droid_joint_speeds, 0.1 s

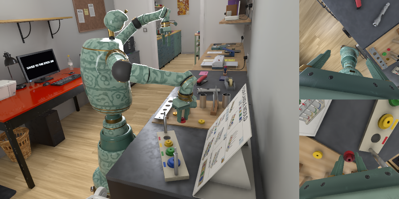R joints 55 98 -64 102 128 -89 103, 332 -526 81, -5 16 -99, -96 -27 1, 33. L joints 135 24 -102 86 164 -120 101, 474 110 368, 0 0 -100, 0 -100 0, 110. Torso joints 313. Base. Camera -3 -1360 569, 19 90 -38, 97 -24 -8

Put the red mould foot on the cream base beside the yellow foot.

[-0.10, 0.62, -0.52, 0.19, 0.03, 0.67, -0.82, 1.00, 0.00, 0.00, 0.00, 0.00, 0.00, 0.00, 0.00, 0.00, 0.000, 0.000, 0.000, 0.00]
